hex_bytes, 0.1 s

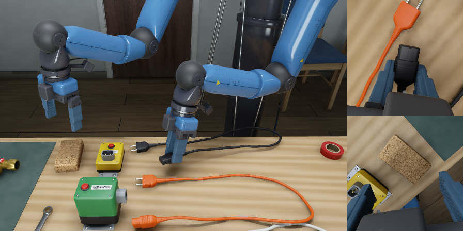R -295 457 619, -6 99 -8, -83 -1 55, 94. L 3 543 572, -19 95 -27, -43 17 89, 31. Camera 599, 0 58 81, 100 0 0

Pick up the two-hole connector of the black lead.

8008008008008008000008447B38148CA83385DFFF
